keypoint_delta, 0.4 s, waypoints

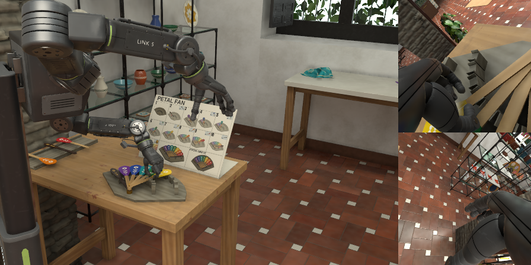R 34 340 1022, 0 100 0, 85 0 53, 81, tips 13 -10 103, 18 89 104, 3 90 105, -11 90 102, -24 88 86. L -171 757 1472, 2 100 -7, -71 6 70, 11, tips 15 -23 90, 14 -56 91, 5 -37 62, -8 -34 55, -18 -33 50. Base. Camera 1639, 1 36 93, 100 -2 0

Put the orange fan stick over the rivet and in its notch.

R500500500 L479472520497500504502499496t500500500i500501500m500500500l500500500 B500500500
